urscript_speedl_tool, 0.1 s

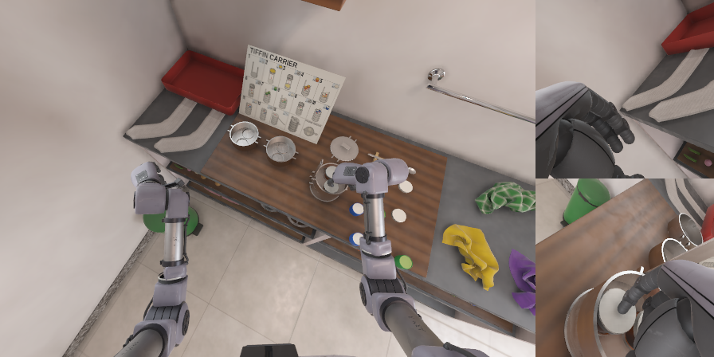R 281 726 256, 25 97 5, -90 21 38, 38, tips 15 9 124, 24 82 125, 5 44 74, -11 40 66, -27 37 59. L -389 681 272, -16 97 20, 57 26 -78, 32, tips 15 -23 124, 23 -71 125, 5 -70 125, -13 -70 122, -33 -71 109. Base. Camera 857, 0 93 36, 100 0 0

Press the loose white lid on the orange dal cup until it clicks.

speedl(in_tool([-0.002, 0.001, -0.005, 0.00, 0.00, 0.00]), a=5) # right
rq_move(151) # right
set_thumb([0.000, 0.000, 0.000]) # right
set_index([0.000, 0.000, 0.000]) # right
set_middle([0.000, 0.000, 0.000]) # right
set_ring([0.000, 0.000, 0.000]) # right
set_little([0.000, 0.000, 0.000]) # right
speedl(in_tool([0.000, 0.000, 0.000, 0.00, 0.00, 0.00]), a=5) # left
rq_move(169) # left
set_thumb([0.000, 0.000, 0.000]) # left
set_index([0.000, 0.000, 0.000]) # left
set_middle([0.000, 0.000, 0.000]) # left
set_ring([0.000, 0.000, 0.000]) # left
set_little([0.000, 0.000, 0.000]) # left
set_base([0.000, 0.000, 0.00])
